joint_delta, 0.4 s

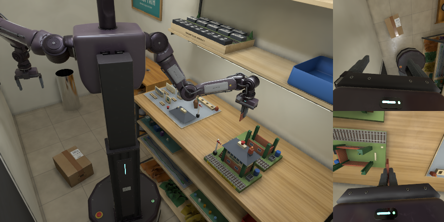R joints -20 27 101 72 55 -107 89, -126 -702 159, -2 -5 -100, 89 46 -4, 4. L joints -49 121 12 95 -48 17 119, 436 461 174, 0 0 -100, 0 -100 0, 110. Torso joints 860. Base. Camera -986 87 941, 76 -28 -59, -31 -95 5

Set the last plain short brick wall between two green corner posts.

R442619650293454570518496 L498501501499500501500500 B500500500
